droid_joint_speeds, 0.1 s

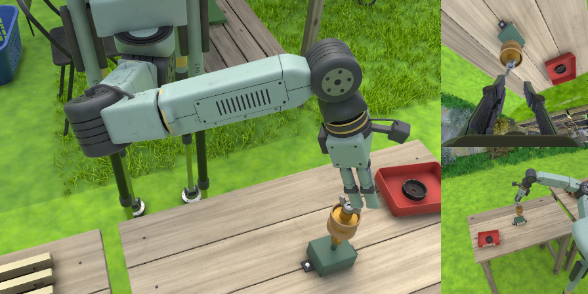R joints 25 110 -71 95 -76 84 23, 709 299 240, 23 33 -91, -80 59 1, 34. Torso joints 618. Base. Camera 1067 -59 808, -66 19 -72, 27 96 0

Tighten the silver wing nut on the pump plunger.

[-0.58, 0.15, -0.38, -0.86, 0.33, 0.88, 0.79, 0.68, 0.005, 0.000, 0.000, 0.00]
